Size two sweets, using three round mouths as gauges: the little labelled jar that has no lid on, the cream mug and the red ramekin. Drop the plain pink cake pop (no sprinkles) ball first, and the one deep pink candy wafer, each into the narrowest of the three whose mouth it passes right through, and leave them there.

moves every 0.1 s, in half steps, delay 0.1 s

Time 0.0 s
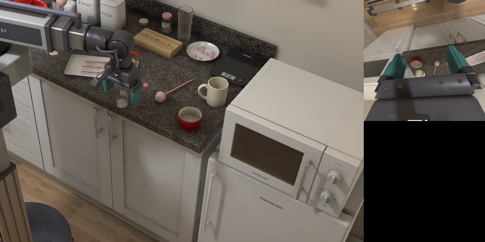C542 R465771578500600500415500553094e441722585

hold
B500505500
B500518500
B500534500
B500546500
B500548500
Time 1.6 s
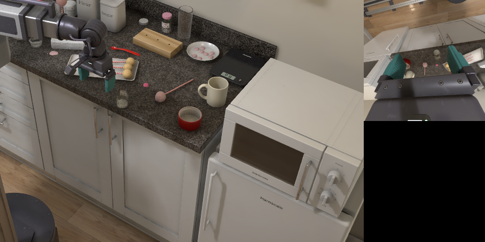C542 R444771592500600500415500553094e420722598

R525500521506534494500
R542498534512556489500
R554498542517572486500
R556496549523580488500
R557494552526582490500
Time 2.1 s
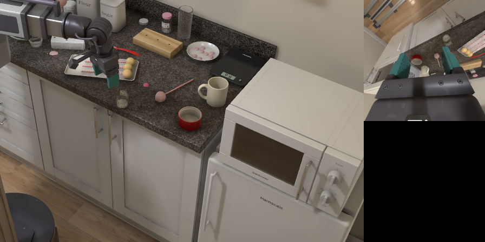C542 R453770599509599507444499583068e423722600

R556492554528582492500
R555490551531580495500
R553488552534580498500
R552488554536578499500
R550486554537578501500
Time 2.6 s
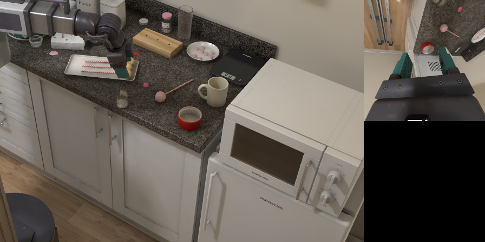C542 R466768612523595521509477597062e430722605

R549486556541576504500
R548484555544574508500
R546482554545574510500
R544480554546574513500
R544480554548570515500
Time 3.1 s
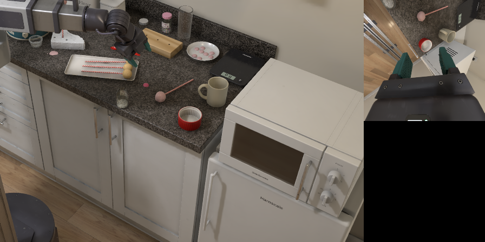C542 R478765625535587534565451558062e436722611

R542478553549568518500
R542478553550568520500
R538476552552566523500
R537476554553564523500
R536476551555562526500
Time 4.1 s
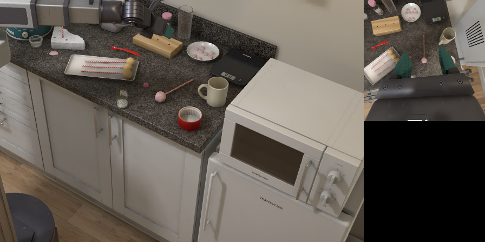C542 R496754650551567554578491438062e446722622

R507494511515512507500
hold
hold
R500500500
hold
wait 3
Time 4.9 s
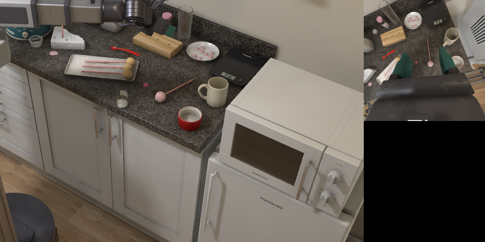C542 R497753652552564556573500432062e447722624

hold
R500502500
R500510500e500510500
R500518500e500518500
R500530500e500528500
R500538500e500538500
R500548500e502544501
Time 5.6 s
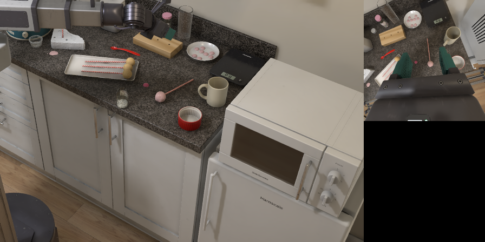C542 R497757652552564556573500432062e447725624

R500556500e503548503
R500562500e503550503
R500560500e503548503
R500558500e501548503
R500556500e502548501
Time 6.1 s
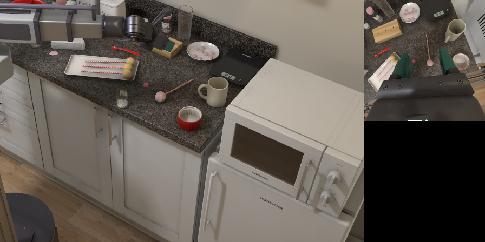C542 R497770652551566555573500432062e447737624

R500556500e500548500
R500554500e500548500
R500558500e502548501
R500558500e502548501
R500558500e502548501
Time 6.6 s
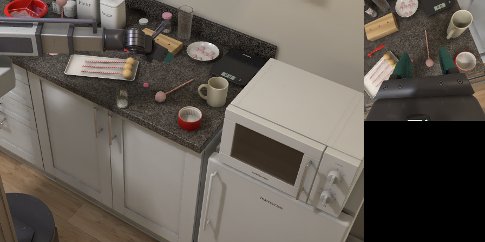C542 R497783652551566555573500432062e447750624

R500556500e500548500
R500556500e500548500
R500554500e500548500
R500556500e500548500
R500558500e502548501
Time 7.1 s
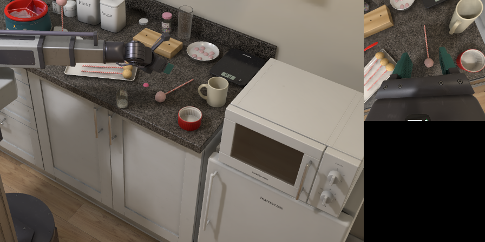C542 R497795652551566555573500432062e447762624

R500556500e502548501
R500558500e500548500
R500556500e500548500
R500556500e500548500
R500554500e500548500
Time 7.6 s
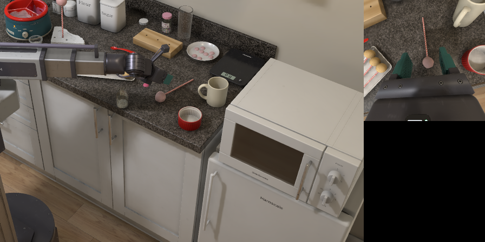C542 R497808652551566555573500432062e447774624

R500548500e499548497
R500536500e497542497
R500524500e499526497
hold
hold
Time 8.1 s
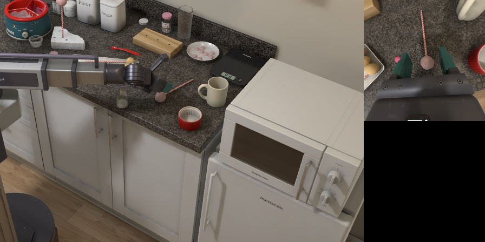C542 R497817652552564556573500432062e447785624

hold
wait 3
R500510500494500505500
R501522498488500511500
R500534500481500519500
R498540499476500524500
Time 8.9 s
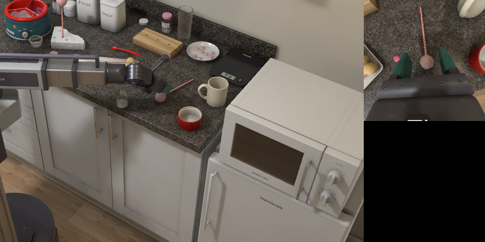C542 R497818652550568554573500432062e448785625

R498542499471500524500
R497540497471500526500
R496536499471500526500
R498532499473500527500
R498528499471500526500
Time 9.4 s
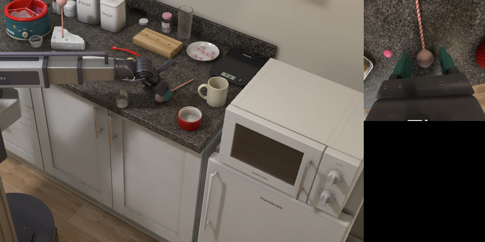C542 R497828652534587536573500432062e455785632

R499524497471500526500
R497520497471500526500
R499516497473500527497
R498510499475500526496
R498506499476500522500
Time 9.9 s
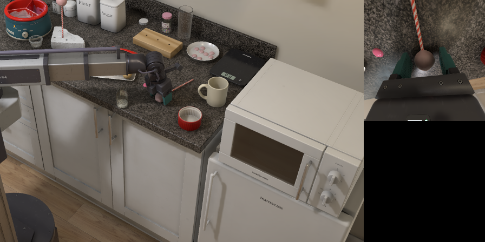C542 R496833651513598513573500432062e465785641

R498504499483500515500
R498502499488500511497
hold
R500500500497500501497
R500500500500500500500
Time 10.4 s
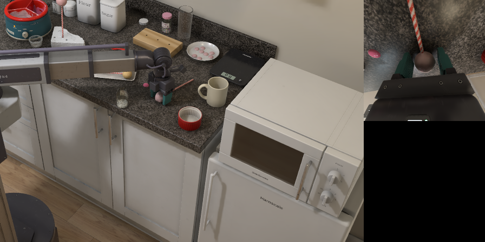C542 R496834651500600500573500432055e471786646

R500500500500500500497
hold
R500500500500500500497
hold
R500500500500500500497
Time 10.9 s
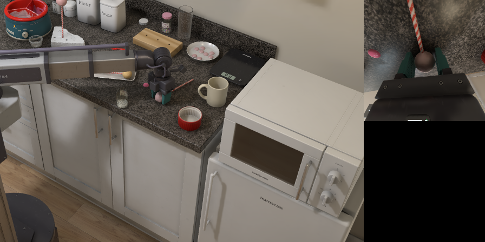C542 R496834651500600500573500432046e471785646

hold
R500500500500500500497
hold
hold
hold
R502500501506500495500
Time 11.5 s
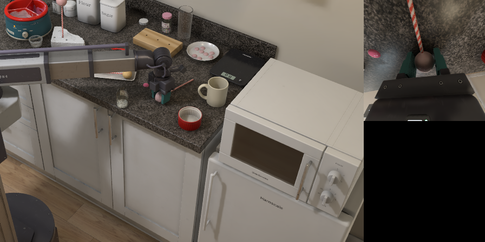C542 R496834651500600500573500432040e471785646

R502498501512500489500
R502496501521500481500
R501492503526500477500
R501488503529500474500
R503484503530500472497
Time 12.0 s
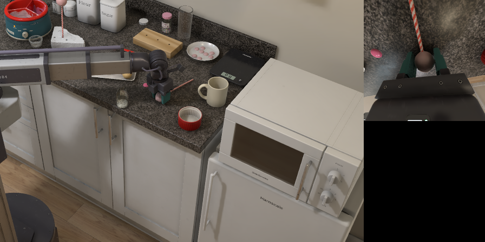C542 R496833651511599512573500432040e466785641

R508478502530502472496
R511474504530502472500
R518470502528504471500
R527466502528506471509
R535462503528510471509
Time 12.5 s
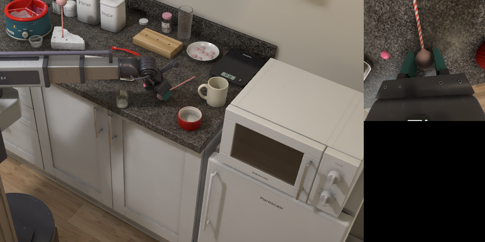C542 R499828652533588535572500431039e457785632

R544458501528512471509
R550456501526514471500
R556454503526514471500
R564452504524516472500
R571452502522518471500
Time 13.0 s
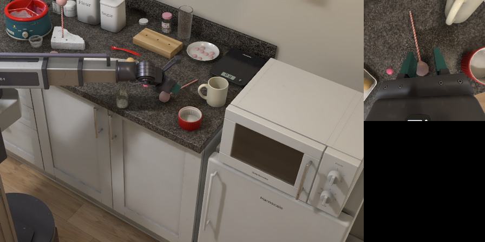C542 R510818652556567548565500424040e457785628

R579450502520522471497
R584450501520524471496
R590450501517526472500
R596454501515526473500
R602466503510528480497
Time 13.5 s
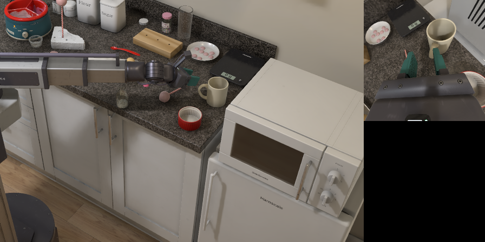C542 R529807653578544545550500413035e466785629

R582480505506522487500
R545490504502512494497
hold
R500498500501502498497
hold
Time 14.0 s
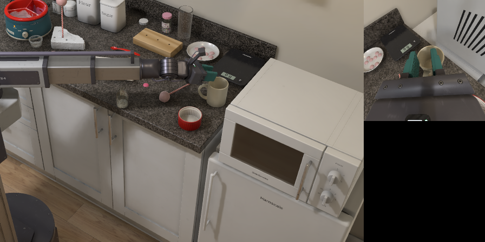C542 R545802653587534535537500407029e477785634

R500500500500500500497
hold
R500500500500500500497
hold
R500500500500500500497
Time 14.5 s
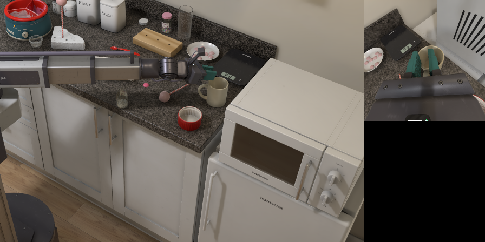C542 R544802653588534534537500407020e477785634

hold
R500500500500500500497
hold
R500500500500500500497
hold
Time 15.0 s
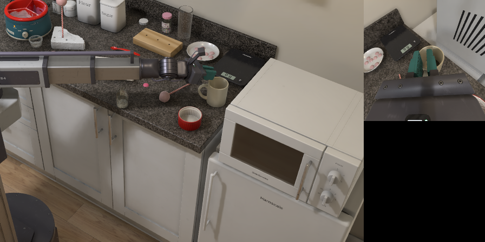C542 R544802653588534534536500407014e477785634

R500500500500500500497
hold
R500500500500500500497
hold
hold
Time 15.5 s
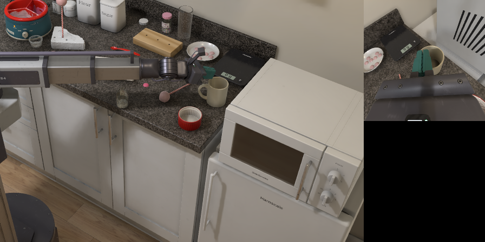C542 R544802653588534534537500407000e477785634

hold
hold
R481506507497496503540
R460512513496492507540
R431520518493484510540
R414526521489480513540
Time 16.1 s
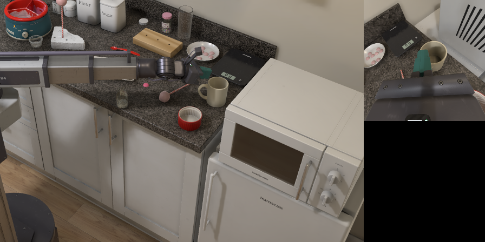C542 R539803655585537537540499408000e474785634

R404530518489476515540
R401532515488474517540
R400536506488472519540
R403536496485472520538
R414534485487472521500
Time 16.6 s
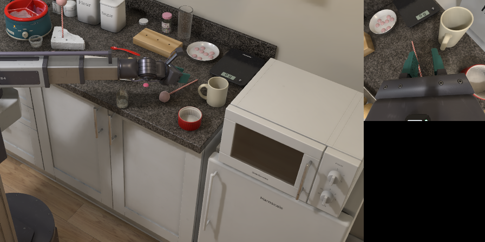C542 R515811658570552549558497419037e458785632

R431530478490474520500
R452524479491480516500
R468516481494486511500
R485510487496492507500
hold
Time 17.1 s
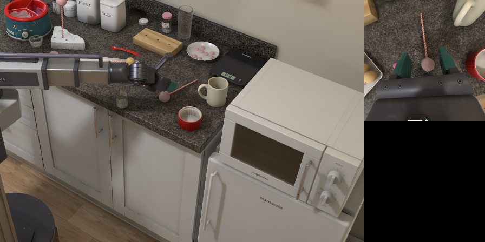C542 R502816653554563555571500430062e450785626

R500502500
hold
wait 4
R500510500494500505500
R501520498488500511500
R501532498481500519500
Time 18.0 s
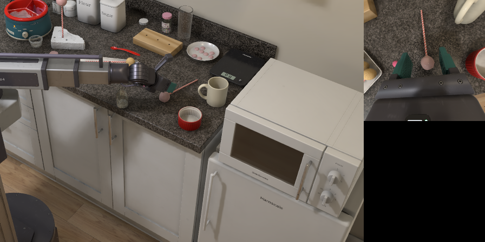C542 R501817653553565554572500431062e451785625

R499540497476500524500
R499542497473500527500
R497540497473500527500
R497536497473500527500
R497532497471500526500
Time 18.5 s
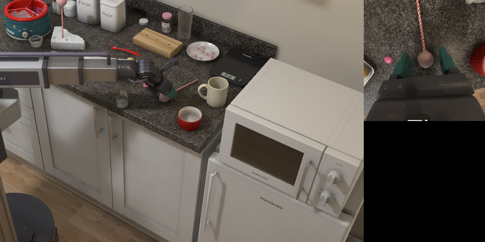C542 R501826652538583540572500431062e458785631

R499528497471500526500
R498524499471500526500
R499520497472500529500
R497516497473500527497
R499510497475500526500
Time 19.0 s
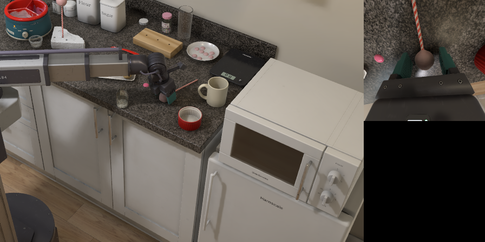C542 R500833652517597518572500431062e467785640

R498506499478500522496
R498502499483498515500
R498502499488498511497
hold
R500500500497500501497
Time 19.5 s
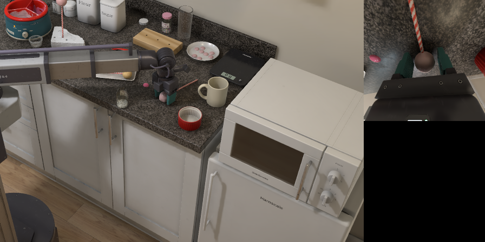C542 R500834651501600501573500431055e475785646

hold
R500500500500500500497
hold
R502500501500500500497
R500500500
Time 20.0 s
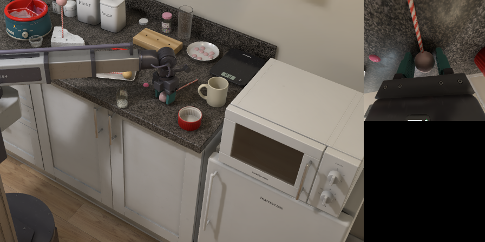C542 R500834651500600500573500431049e475785647

R500500500500500500497
hold
R500500500500500500497
hold
hold
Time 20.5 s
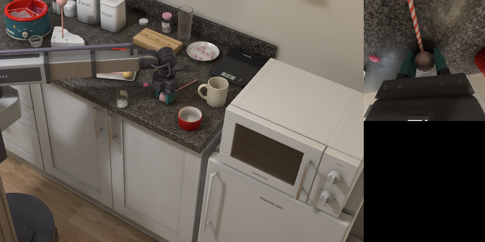C542 R500834651500600500573500431041e475785647

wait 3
R500500500500500500497
R500500500500500500496
R500500500500500500509
hold
R500500500500500500497
hold
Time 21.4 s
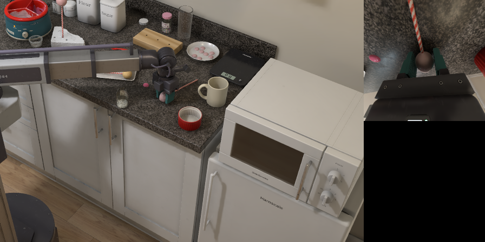C542 R500834651500600500573500431039e475785647

hold
R500500500500500500509
hold
R500500500500500500497
hold
hold
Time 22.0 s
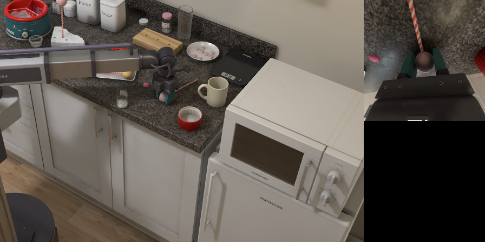C542 R500834651500600500573500431039e475785647

R500500500500500500509
hold
R500500500500500500497
hold
hold
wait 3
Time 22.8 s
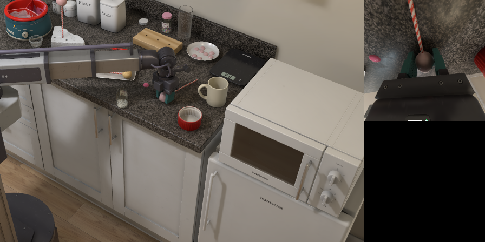C542 R500834651500600500573500431037e475785647

hold
R500500500505500497500
R502500501509500492500
R502498501515500486500
R501496503521500479500
R501492503524500476500
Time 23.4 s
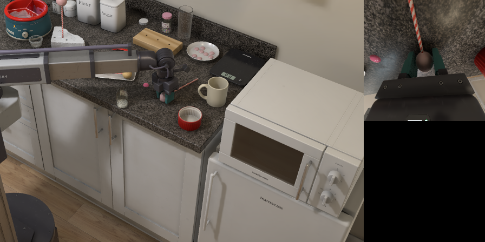C542 R500834651505600505573500431035e473785645

R501488503524500476500
R504484501524502476500
R506480502524502476500
R508478502524502476500
R512474502524502476500
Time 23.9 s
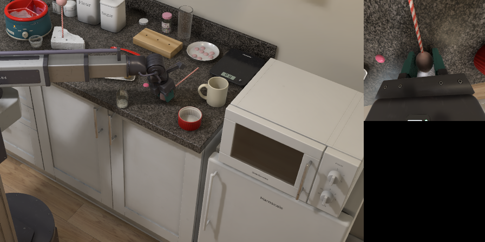C542 R501831652525594525572500431035e464785637

R518472502524504476500
R523470501524506476500
R529468501524508476500
R534466500522510476500
R537464501522512476500
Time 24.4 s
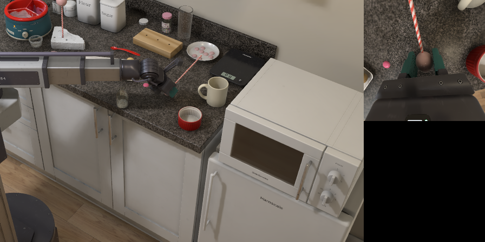C542 R506824652544580542569500428035e460785630

R541462503521512475500
R547460502521514475500
R552460502521516475500
R558458502519516474500
R561458500516518476500
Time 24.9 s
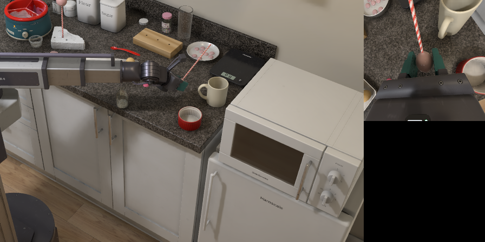C542 R517815653563561548561500420035e461785628

R566458502516520476500
R571456502514520475500
R575460501512522476500
R582462501510524480500
R585474502506526487500
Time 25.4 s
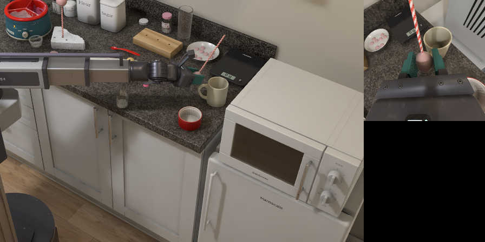C542 R533805653581540543547500412035e469786630

R587490503502526494500
R570510503498522506500
R547524502495514515500
R521526500495508515500
R509520499496504513500
